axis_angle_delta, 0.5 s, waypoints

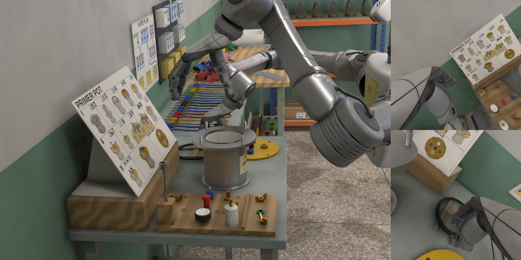R 623 -172 45, -1 0 -100, 100 1 0, 26, tips 15 29 134, 25 72 136, 7 72 135, -11 43 71. L 553 386 387, 0 0 -100, -100 0 0, 104, tips 9 10 133, 25 -112 135, 6 -113 135, -11 -113 131. Base. Camera 365 1463 687, 18 -92 -34, -98 -17 -6

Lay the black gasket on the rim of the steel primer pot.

right position: 0.1 0.1 -2.7; rotation: -0.62 -0.79 -0.02 0.7; gripper: 2.6; thumb: 0.0 0.0 0.0; index: 0.0 0.0 0.0; middle: 0.0 0.0 0.0; ring: 0.0 0.0 0.0
left position: 0.0 0.0 0.0; rotation: 0.51 -0.86 -0.05 0.1
base: 0.0 0.0 0.0
